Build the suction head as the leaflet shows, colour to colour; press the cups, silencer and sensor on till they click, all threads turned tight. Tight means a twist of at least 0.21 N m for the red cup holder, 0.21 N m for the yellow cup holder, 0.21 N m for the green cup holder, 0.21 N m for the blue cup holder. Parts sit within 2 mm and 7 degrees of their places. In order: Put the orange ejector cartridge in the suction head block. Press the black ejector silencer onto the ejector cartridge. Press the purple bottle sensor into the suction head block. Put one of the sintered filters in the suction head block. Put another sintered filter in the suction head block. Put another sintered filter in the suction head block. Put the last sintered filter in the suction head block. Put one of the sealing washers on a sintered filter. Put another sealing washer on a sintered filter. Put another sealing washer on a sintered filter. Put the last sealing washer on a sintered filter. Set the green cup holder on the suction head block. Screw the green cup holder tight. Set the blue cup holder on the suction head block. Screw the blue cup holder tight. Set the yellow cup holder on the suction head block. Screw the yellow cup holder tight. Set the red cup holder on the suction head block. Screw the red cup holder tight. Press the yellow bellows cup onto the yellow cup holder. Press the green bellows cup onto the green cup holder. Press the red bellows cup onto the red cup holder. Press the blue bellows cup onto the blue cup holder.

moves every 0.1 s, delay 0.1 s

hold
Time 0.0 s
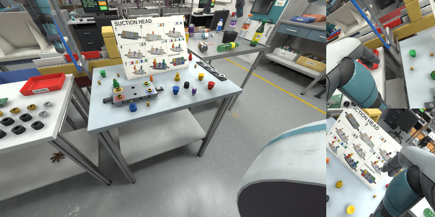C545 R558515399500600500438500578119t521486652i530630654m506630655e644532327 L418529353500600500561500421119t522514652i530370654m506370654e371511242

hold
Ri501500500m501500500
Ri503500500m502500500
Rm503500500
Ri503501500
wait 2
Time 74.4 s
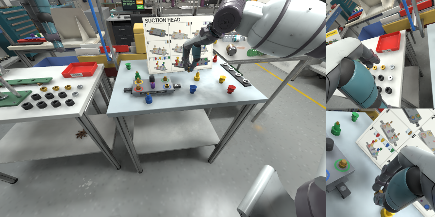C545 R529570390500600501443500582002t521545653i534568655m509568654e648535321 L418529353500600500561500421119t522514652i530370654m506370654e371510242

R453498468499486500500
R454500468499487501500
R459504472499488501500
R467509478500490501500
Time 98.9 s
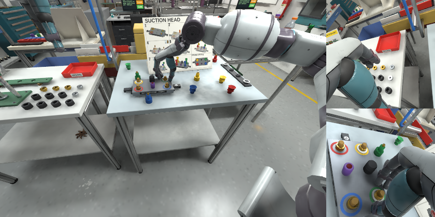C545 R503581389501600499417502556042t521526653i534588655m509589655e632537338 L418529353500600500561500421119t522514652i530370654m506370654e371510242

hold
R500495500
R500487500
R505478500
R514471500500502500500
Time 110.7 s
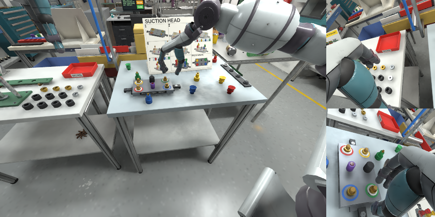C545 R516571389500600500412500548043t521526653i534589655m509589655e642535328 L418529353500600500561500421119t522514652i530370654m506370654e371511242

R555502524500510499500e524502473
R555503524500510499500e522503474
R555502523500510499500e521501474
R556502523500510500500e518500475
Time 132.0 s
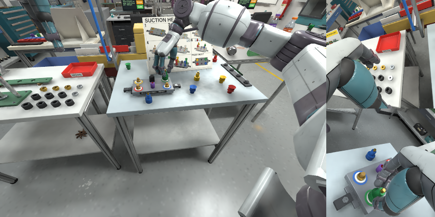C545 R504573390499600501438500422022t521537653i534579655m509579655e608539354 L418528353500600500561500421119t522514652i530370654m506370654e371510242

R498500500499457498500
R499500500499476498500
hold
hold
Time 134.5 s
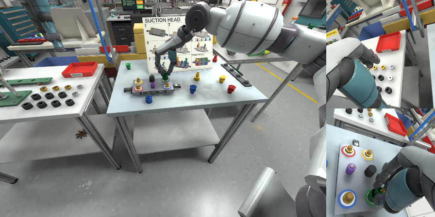C545 R504574389501600500413501550008t520543653i534572654m509572654e632537338 L418529353500600500561500421119t522514652i530370654m506370654e371510242

R499500500501544500500
R499500500501546500500
R499500500501548500500t503514496m500495498e473498521
R499500500501549499500t503513496i499493498
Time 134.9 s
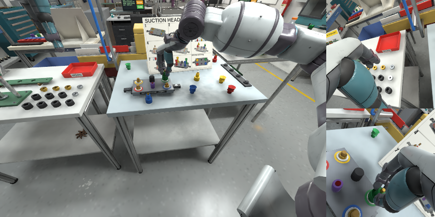C545 R504574389499600500458500591008t520544653i534572654m509572654e626536343 L418529353500600500561500421119t522514652i530370654m506370654e371510242

R499500500500549499500
R499500501500540499500t502512496
R499500501501522498500m500496498
R500500500501507498500t503512496i498494498
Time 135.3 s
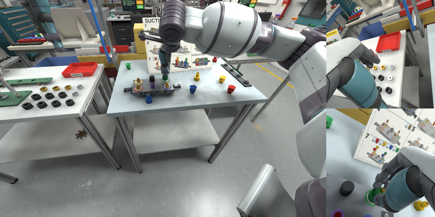C545 R504574389499600500516501599008t520543653i534572654m509572654e614536351 L418529353500600500561500421119t522514652i530370654m506370654e371510242

hold
hold
Rt502510497i499495498
R500500501500498500500t501504499i500498499m500499499
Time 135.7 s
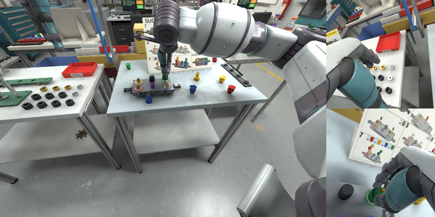C545 R504574389500600500518500598008t520543653i534572655m509572654e613536352 L418529353500600500561500421119t522514652i530370654m506370654e371510242

R500500501500497500500t500499500i500501500m500501500e504496498
R500500500500495500500
R500500500500493500500i500501500m500501500
R500500500499488500500t500499500i500501500m500501500
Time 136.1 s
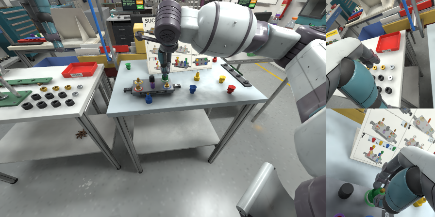C545 R504574389500600501511499599012t520542653i534573655m509573654e615535351 L418529353500600500561500421119t522514652i530370654m506370654e371510242

R501500501499476500500t500498500i500503500m500503500
R501500500500464500500t500495500i500506500m500507500
R502500500500456501500m500507501
R502499500500453501500t501497500i499503500m500503501
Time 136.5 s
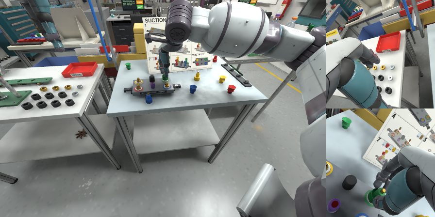C545 R504574389501600500468501595021t520537653i534578654m509580654e625536344 L418529353500600500561500421119t522514652i530370654m506370654e371510242

R502499501500453501500
R501500501499455501500t501500500
R500500501499456502500
R500500501499457502500
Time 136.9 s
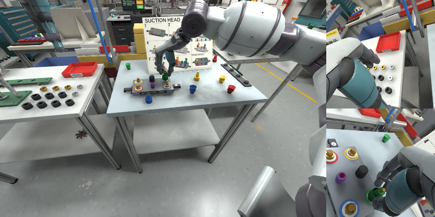C545 R504574389502600500419501558023t521537653i533579655m509580655e632537338 L418529353500600500561500421119t522514652i530370654m506370654e371510242

R500500501499457501500e496499504
R500500501499457501500
R499500502499455500500
R499501501498453500500
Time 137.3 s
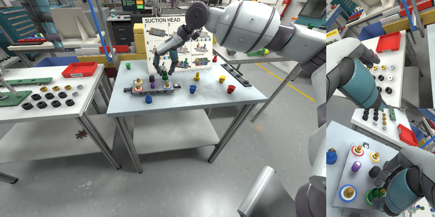C545 R504574390500600501400500502023t521537653i533579655m509580655e629537341 L418529353500600500561500421119t522514652i530370654m506370654e371510242

R499500501498450499500e464501526
R499500501499447499500
R499499501499444499500
R498500500499445499500e447503529
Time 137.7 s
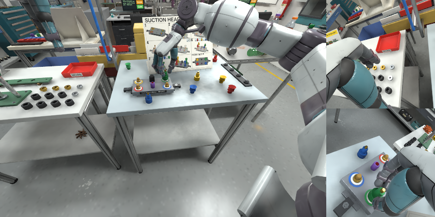C545 R504573390499600501423500436023t521537653i533579655m509580655e614538351 L418528353500600500561500421119t522514652i530370654m506370654e371510242

R498501500499448498500
R498500500499456498500
R499500499499473498500
hold
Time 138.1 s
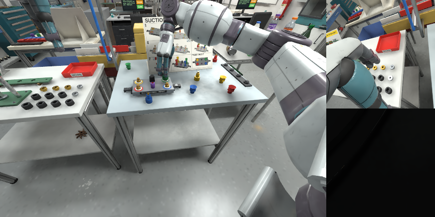C545 R504574390498600500471499404023t521537653i533579655m509580655e598539359 L418529353500600500561500421119t522514652i530370654m506370654e371510242

hold
hold
R500500500500500499500m500499500
Rt500504500i500496500m500496500
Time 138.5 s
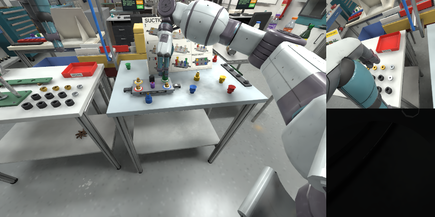C545 R504574390500600500473500404022t521537653i533579655m509579655e597539359 L418528353500600500561500421119t522514652i530370654m506370654e371510242

Rt500505500i500495500m500495500
Rt500505500i500495500m500495500
Rt500504500i500495500m500494500
Rt500503499i500499499m500498499
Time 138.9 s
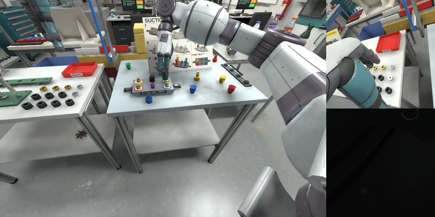C545 R504574390500600500473500404013t521541653i533574655m509574655e597539359 L418529353500600500561500421119t522514652i530370654m506370654e371510242

Rt501513496i499495498m500495497
Rt503522492i498491497m499491495
Rt503525491i498490497m499490495
R500500499500511500500t503526490i498489496m499489495e510497496
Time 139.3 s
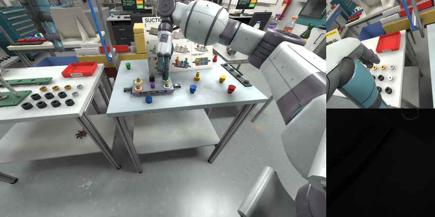C545 R504574390500600500473500404008t521543652i533572654m508572653e597539359 L418529353500600500561500421119t522514652i530370654m506370654e371510242

R500500499500528500500t503526490i498488495m499489495
R501500499501544500500
R501500499501553500500t502522492i499490497m500492497e551497475
R500500499501557501500t503524491i499489496m500491496
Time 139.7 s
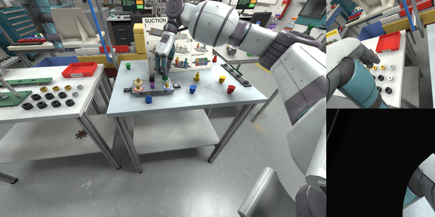C545 R504574390502600500429502430007t521544652i533572654m508571653e610538353 L418529353500600500561500421119t522514652i530370654m506370654e370510242

R500500499501557502500
R501500499501554502500t503523492i498491497m500491496
R500500499501550502500t503522492
R500500499501546502500t503520493m500492497
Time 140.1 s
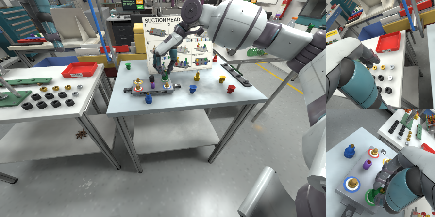C545 R504574390502600500400502497007t520544652i534571654m509571654e626537343 L418529353500600500561500421119t522514652i530370654m506370654e371510242

R500500499501544502500i498492497
R499500499501542501500t503519494m500493497
R499500499501542501500t503518494
R499500499501542501500e500495501
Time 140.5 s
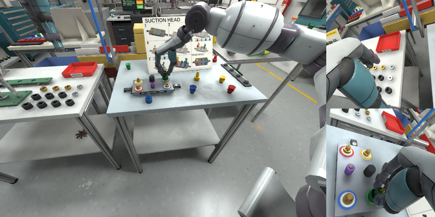C545 R504574389501600500415501553007t520544653i534571654m509571654e632537338 L418529353500600500561500421119t522514652i530370654m506370654e371510242

R499500499501543501500t503517494i498493497
R499500500501544500500
R499501500500547500500
R499500500500550500500t503518494i498492497
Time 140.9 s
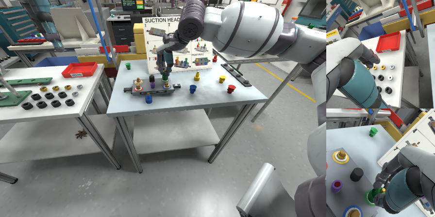C545 R504574389500600499460500592008t521544652i534572654m509572654e627536342 L418528353500600500561500421119t522514652i530370654m506370654e371510242

R498500500501550499500t504519493i498491497e459498529
R498500500501544498500m499492496
R499500500501527498500t504520493
R500500501500511499500
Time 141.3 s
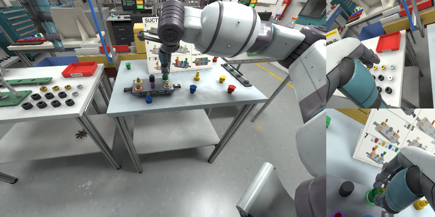C545 R504574389500600500516500599007t521544652i534572654m508572654e614535351 L418529353500600500561500421119t522514652i530370654m506370654e371510242

hold
hold
R500500501m500492497
R500500501500499499500t502509498i499495499m500496499
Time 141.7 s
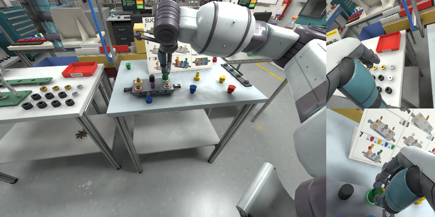C545 R504574389500600500518500598007t521544652i534572654m508571653e613535352 L418528353500600500561500421119t522514652i530370654m506370654e371510242

R500500501500498499500t500499500i500501500m499500500
R500500501500497500500m500501500
R500500500500496500500
R500500500500493500500t500500499i500501500m501502500
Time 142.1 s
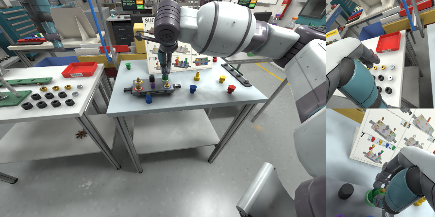C545 R504574389500600500514500599011t521542653i534573654m508572654e614535351 L418529353500600500561500421119t522514652i530370654m506370654e371510242

R500500500500488500500t500499500i500502500m500502500
R501500500500476500500t500497500i500504500m500505500
R501500500499464500500t500497500
R502500500499456500500i500502500
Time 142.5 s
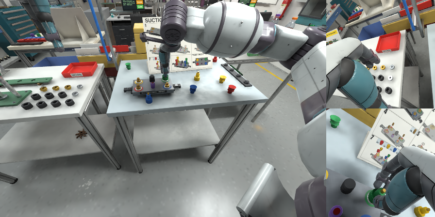C545 R504574389502600500484500599017t521539653i534577654m508577654e621536346 L418529353500600500561500421119t522514652i530370654m506370654e371510242

R502500501499453501500i500501500
R501500501500453502500t501499500i500501500m500501500
R501500501500455502500m501501500e521497484
R500499501499456502500t501499501i500501501
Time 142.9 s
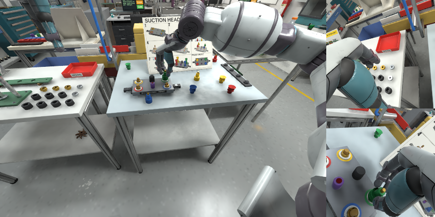C545 R504574389502600501428501570020t521538652i534578654m509578654e631536339 L418529353500600500561500421119t522514652i530370654m506370654e371510242

R501499501499457501500
R500500501499457501500
R500500501499457501500
R499500502498456501500
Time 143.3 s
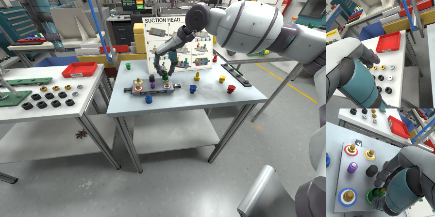C545 R504574389501600501402501518021t521537653i534579655m509579654e630536340 L418529353500600500561500421119t522514652i530370654m506370654e371510242

R499501501498455500500e474501520
R499500501499451499500
R499499501499447499500
R499500500499444499500e451503530
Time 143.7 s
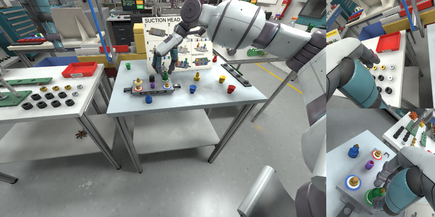C545 R504574390500600501412501453021t521537653i534579655m509579654e619538348 L418529353500600500561500421119t522514652i530370654m506370654e371510242

R498501500498445499500
R498500500499448498500
R498500500499455498500e455500520
R499499500499471498500
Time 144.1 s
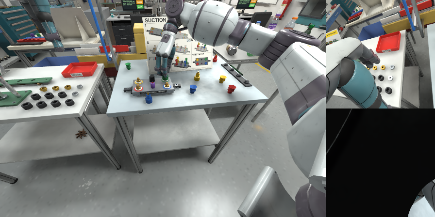C545 R504574390498600500463500407021t521537653i534579655m509579654e601538357 L418529353500600500561500421119t522514652i530370654m506370654e371510242

hold
hold
hold
hold
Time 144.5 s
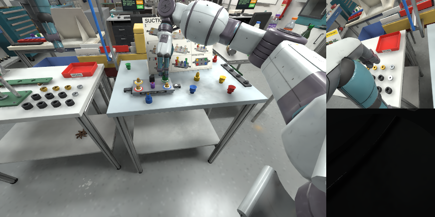C545 R504574390500600500473500404021t521537653i534579655m509579654e597538359 L418529353500600500561500421119t522514652i530370654m506370654e371510242

Rt500504500i500495500m500497501
Rt500506500i500494500m500496501
Ri500493500m500495501
Rt500502500m500494500
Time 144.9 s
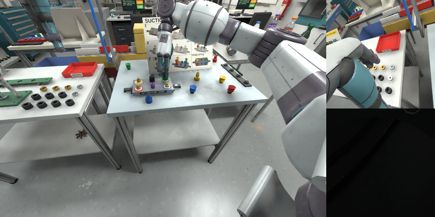C545 R504574390500600500473500404013t521541654i534573655m509575655e597538359 L418529353500600500561500421119t522514652i530370654m506370654e371510242

Rt500507498i499496498m500497498
Rt501515495i498493497m499495496
R500501500501509500500t502516495
R500500499501526500500t502512496i499495498m499496498
R501500499501543500500t502516495i498492497m500495498
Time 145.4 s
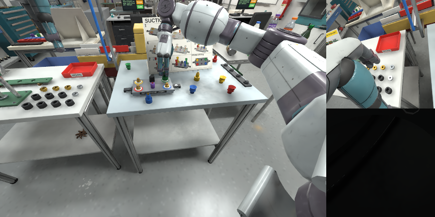C545 R504574390501600500465501406009t521543653i534572655m509572653e601538357 L418529353500600500561500421119t522514652i530370654m506370654e371510242

R501500499500553501500t503518494i498491497e551497475
R501500499500556501500t503521492i498490496m500493497
R501500499501557502500
R500500499501554502500
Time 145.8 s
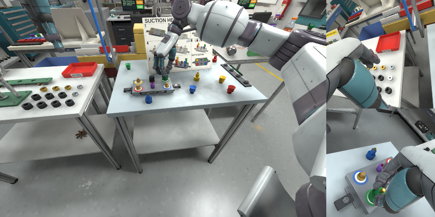C545 R504575390502600500412502452008t520544653i534571654m509572653e619538348 L418529353500600500561500421119t522514652i530370654m506370654e370510242

R500500499501550502500
R500500499501546502500t504522492i497489496m499492497
R499500499501544502500
R499500499501543501500
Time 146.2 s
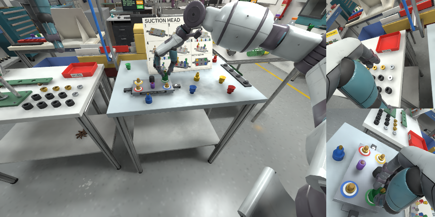C545 R504575389501600500402501518007t520544652i534571654m508572653e631537339 L418529353500600500561500421119t522514652i530370654m506370654e371510242

R499500500501542501500
R499500500501542500500
R499500500501542500500e494497506
R499500500501544500500
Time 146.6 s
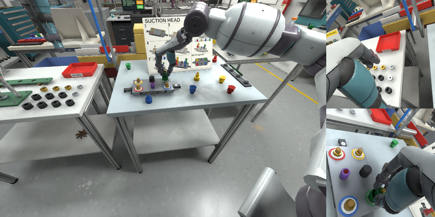C545 R504575389501600499428501569007t520544652i533572654m508572653e631536339 L418529353500600500561500421119t522514652i530370654m506370654e371510242

R499500500501547500500
R499500500501549499500t505521492i498489496m500493497e467497525
R499500501501549499500
R499500501501545498500
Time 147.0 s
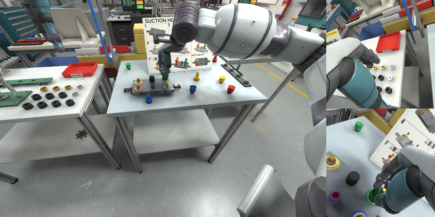C545 R504575389499600500484500599007t520544652i534572654m508572653e621535347 L418529353500600500561500421119t522514652i530370654m506370654e371510242

R500500501501529498500
R500500501500513498500
hold
hold
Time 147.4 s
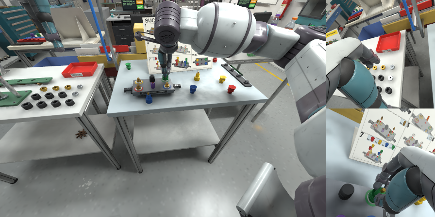C545 R504575389500600500518500598007t520544652i534571654m508572653e613535352 L418529353500600500561500421119t522514652i530370654m506370654e371510242

hold
R501500501500498499500t502511497i499494498m500497499
R501500501500497500500t499500500i500500501m500499500
R501500500500496500500t500499500i500501500m500501500
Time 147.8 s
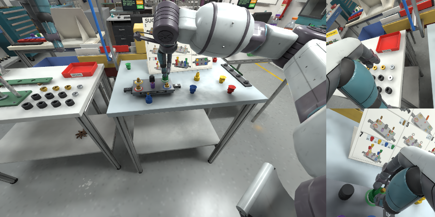C545 R504575389500600501517499599008t520543652i534572654m508572653e613535351 L418529353500600500561500421119t522514652i530370654m506370654e371510242

R501500500499496499500
R500500500499493499500t500500499i500501499m500502499
R500500501500488500500t500499500i500501500m500502500
R501500500500476500500t500497500i500504500m500505500
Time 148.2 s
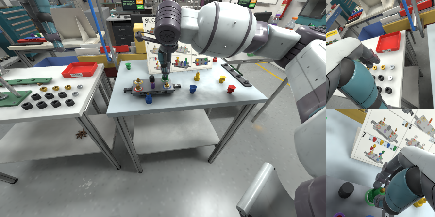C545 R504575389501600500509500600012t520541652i534574654m508574653e616536350 L418529353500600500561500421119t522514652i530370654m506370654e371510242

R502500500500464500500t500497500
R502500500499455500500i500502500m500502500e536498475
R501500500499452501500t501499500i500502500m500501501
R501499501499453502500t501499500m501501501
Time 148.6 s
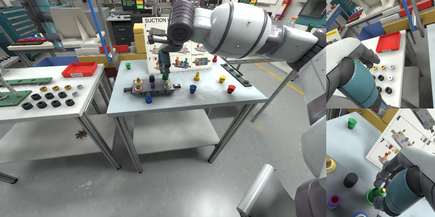C545 R504575389502600500460501592019t520538652i534577654m508578653e627535342 L418529353500600500561500421119t522514652i530370654m506370654e371510242

R501500501499455502500t501499501
R501500501499457501500i500501500
R500500501499457501500m500501500
R500499502499457501500
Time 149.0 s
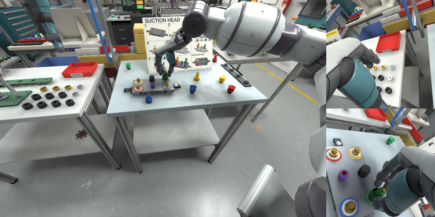C545 R504575389502600500415501552021t521537653i534578654m509578654e632536338 L418529353500600500561500421119t522514652i530370654m506370654e371510242

R500500502499457501500
R499500501499456501500e483500514
R499500501499455500500
R499499501499451500500
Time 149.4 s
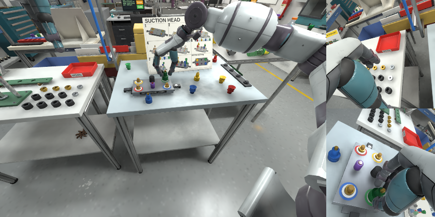C545 R504575390500600501400500495021t521537653i534579654m509579654e626537343 L418529353500600500561500421119t522514652i530370654m506370654e371510242

R499501501498447499500e458503528
R498501500498444499500
R498500501499444498500
R498500500499448498500e448500526
